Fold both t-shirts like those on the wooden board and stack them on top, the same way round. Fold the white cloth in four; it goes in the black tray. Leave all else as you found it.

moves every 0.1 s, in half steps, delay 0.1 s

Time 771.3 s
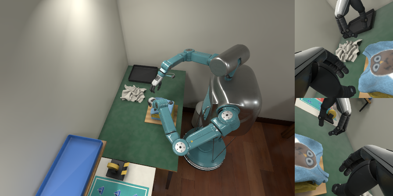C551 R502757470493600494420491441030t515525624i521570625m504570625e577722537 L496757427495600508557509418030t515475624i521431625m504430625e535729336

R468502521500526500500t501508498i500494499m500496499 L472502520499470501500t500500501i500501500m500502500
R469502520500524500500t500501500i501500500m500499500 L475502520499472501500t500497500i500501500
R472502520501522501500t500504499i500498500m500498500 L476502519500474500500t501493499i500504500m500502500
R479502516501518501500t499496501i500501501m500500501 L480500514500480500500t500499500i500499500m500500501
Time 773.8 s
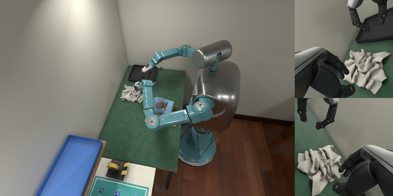C551 R483758510492600498402492480026t515526624i521567626m504568626e572723553 L470758468494600506566508425026t515474624i521433625m504433625e499729377

hold
R497508500500498500500 L499508504500508500500t500499500
R496516499501496499500t500501500i500499500m500499500 L499516507499516499500t500495499i500503500m500501500
R493530499500494497500 L496532510499526499500t500499500i500499500m500500501
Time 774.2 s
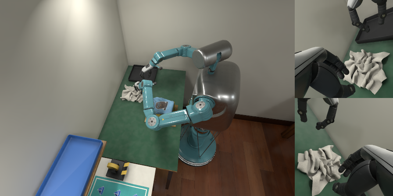C551 R482758510492600498402491480026t515526624i521567626m504568626e572723553 L469758469494600506565509424025t515474624i521433625m504433625e498729377

R492542500500492497500t501500500 L494542511499532499500t500494499i500503500m500502500
R492554500500492497500t500501500m500499500 L494552511499534499500t500501501i500501500
R490558501501492499500t501500500i500499500 L496556513499534499500t500498500i500502500
R490562501501492499500t500501500 L496564510499534499500t501492498i500506499m500504499
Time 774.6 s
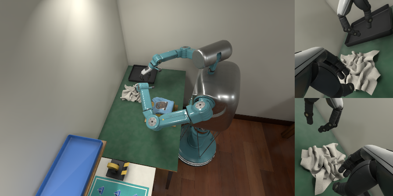C551 R481766510494600498403494475024t515527624i521566626m504567626e571726551 L469766471496600506547507412019t515469624i521435625m504434625e499731378

R490564501501492499500 L494566509499534499500t500499500i500501500m500501500
R492568500 L496568507497530500500t500497500i500502500m500501500
R493568501 L497566506497524500500t499505502i500497501
R494558500 L497558503497518500500
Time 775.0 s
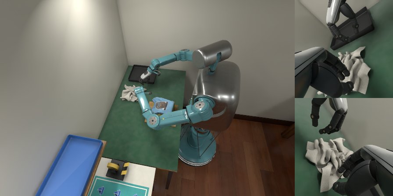C551 R479780510495600499405495470023t515528624i521565626m504566626e570731548 L468780473499600505525505403015t516467623i521438625m504436625e501734381

R496542501 L496542501499514499500
R497522500 L500524500500508500500t500501500
L500508500
hold
